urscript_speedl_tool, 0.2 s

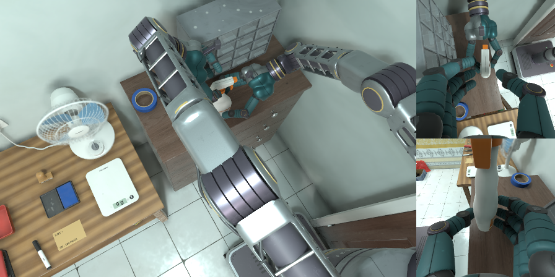R 113 1128 562, -77 53 -36, -43 0 90, 51, tips 0 -40 231, 37 41 235, 0 39 235, -37 35 234. L 54 912 542, 50 85 15, 30 -1 -95, 57, tips 0 44 231, 37 -41 234, 0 -41 234, -37 -41 234. Camera 2095, 4 94 34, 100 -4 0

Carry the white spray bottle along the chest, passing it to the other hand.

speedl(in_tool([-0.001, 0.000, -0.002, 0.00, 0.00, 0.00]), a=5) # right
rq_move(209) # right
set_thumb([0.000, 0.000, 0.000]) # right
set_index([0.000, 0.000, 0.000]) # right
set_middle([0.000, 0.000, 0.000]) # right
set_ring([0.000, 0.000, 0.000]) # right
speedl(in_tool([0.039, 0.001, 0.092, 0.00, 0.00, 0.00]), a=5) # left
rq_move(192) # left
set_thumb([0.000, -0.010, 0.000]) # left
set_index([0.000, 0.011, 0.000]) # left
set_middle([0.000, 0.011, 0.000]) # left
set_ring([0.000, 0.011, 0.000]) # left
